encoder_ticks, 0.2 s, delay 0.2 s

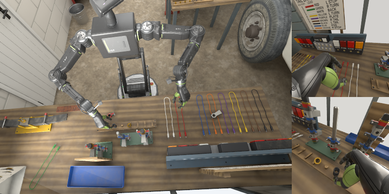R joints 69 44 -86 90 67 -36 51, 565 -111 89, -7 44 -90, 99 17 0, 27, tips 15 18 124, 15 76 125, 6 43 74, -10 40 66, -21 39 60. L joints 79 80 -81 114 57 -55 87, 514 361 214, 26 -38 -89, -82 -57 0, 20, tips 15 -23 125, 16 -72 126, 6 -43 75, -10 -40 66, -21 -39 60. Torso joints 440. Base. Camera 871 242 1167, -41 -7 -91, 6 99 -11
2836,2548,1074,3075,2807,1637,2627,27,15,18,124,15,76,125,6,43,74,-10,40,66,-21,39,60,2949,2963,1125,3342,2691,1426,3042,20,15,-23,125,16,-72,126,6,-43,75,-10,-40,66,-21,-39,60,440,0,0,2048

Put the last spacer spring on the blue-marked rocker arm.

2835,2543,1074,3067,2812,1638,2622,27,15,19,124,15,75,125,6,43,75,-10,40,66,-21,39,60,2949,2963,1125,3342,2691,1426,3042,20,15,-22,125,16,-72,126,6,-43,75,-10,-40,66,-21,-39,60,440,0,0,2048
